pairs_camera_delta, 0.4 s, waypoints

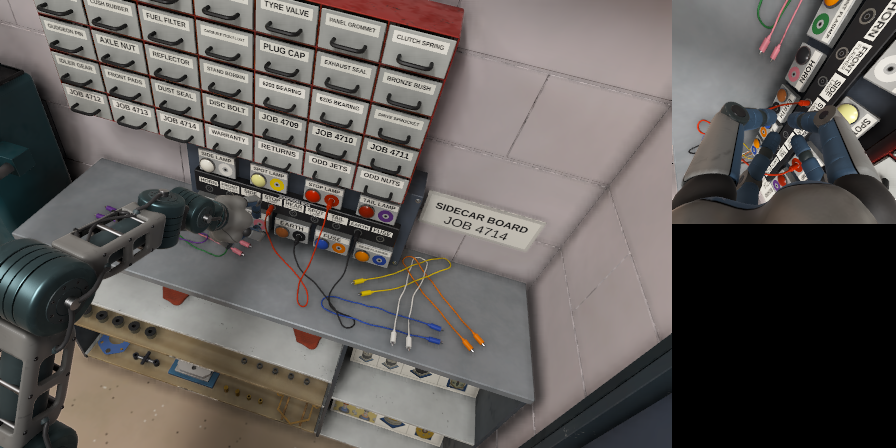R -210 -1 1021, 22 9 97, 57 -82 -5, 34, tips 0 -26 157, 20 0 157, 0 27 157, -20 0 158. Base. Camera 1644, 14 -70 -70

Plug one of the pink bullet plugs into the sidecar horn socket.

position x=-41 y=+33 z=+98 rotation rx=-25.3 ry=-13.8 rz=+0.5 grip=-1 thumb thumb_x=+0 thumb_y=+0 thumb_z=+0 index index_x=+1 index_y=+0 index_z=+0 ring ring_x=+0 ring_y=+0 ring_z=+0 | base forward=+0 left=+0 turn_left=+0.0
